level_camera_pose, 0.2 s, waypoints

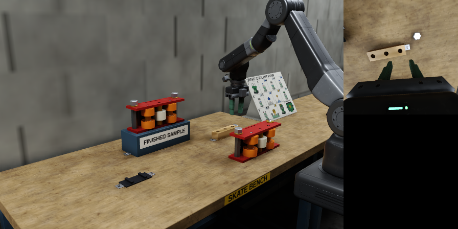R 302 389 1465, 0 100 -1, 81 1 58, 47. Base. Camera 504, 0 26 96, 100 1 0
R576597616500600499581501558047 B500500500

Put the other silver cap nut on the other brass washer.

R577601628500600500559500580047
